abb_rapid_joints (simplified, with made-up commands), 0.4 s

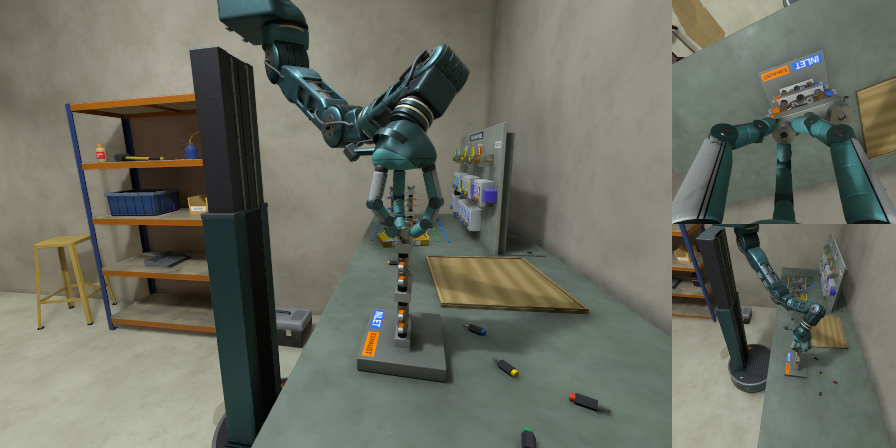R joints 45 49 60 -42 -108 -98, 409 -425 230, 0 0 -100, 78 63 0, 23, tips 0 -19 152, 17 10 153, -18 10 152. Torso joints 830. Base. Camera 414 -929 342, -21 96 -20, 98 21 -3
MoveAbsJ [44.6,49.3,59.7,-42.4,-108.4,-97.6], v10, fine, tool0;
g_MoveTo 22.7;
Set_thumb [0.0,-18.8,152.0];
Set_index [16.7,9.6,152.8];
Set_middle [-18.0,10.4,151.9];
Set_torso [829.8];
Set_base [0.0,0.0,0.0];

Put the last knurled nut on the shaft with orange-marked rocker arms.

MoveAbsJ [44.5,49.4,59.1,-42.5,-108.4,-96.6], v10, fine, tool0;
g_MoveTo 25.4;
Set_thumb [0.0,-20.8,152.1];
Set_index [17.6,9.6,152.5];
Set_middle [-19.1,10.5,151.9];
